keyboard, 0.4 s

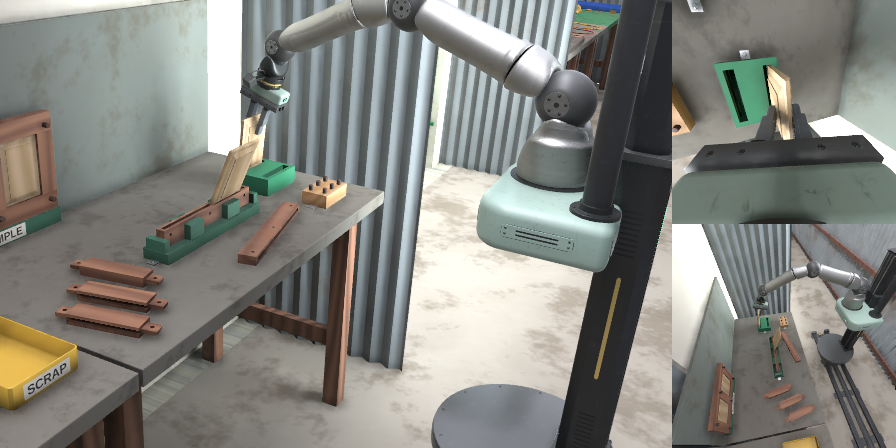R -175 540 1863, -28 95 14, -85 -32 42, 22. Base. Camera 690, 2 39 92, 100 -6 0

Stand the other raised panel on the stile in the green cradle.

> d28 r14 s13 x22
